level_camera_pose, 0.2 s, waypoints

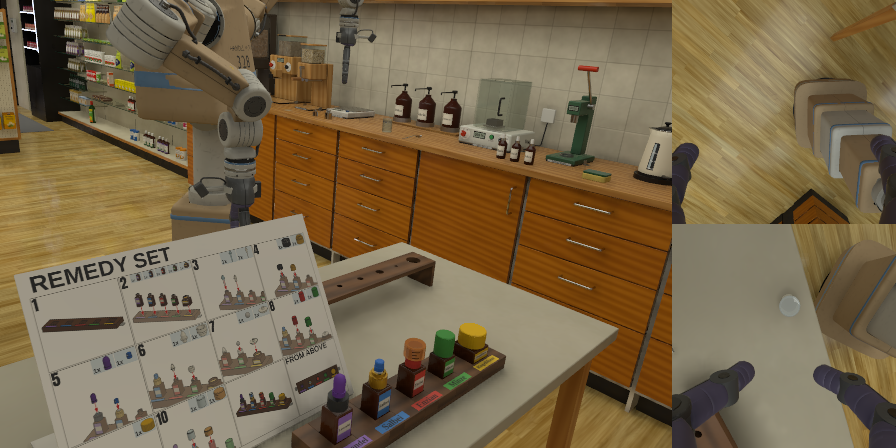R -166 415 1019, 0 100 0, -38 0 93, 44, tips 0 -31 146, 0 30 146. L 37 129 1774, 0 100 0, -3 0 -100, 126, tips 0 75 146, 0 -74 147. Base. Camera 547, 2 33 94, 100 -6 0
R459604505500600500462500593044t500500500i500500500 L509532694500600500497500400126t500500500i500500500 B500500500

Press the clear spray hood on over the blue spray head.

R454608503500600500462500593044
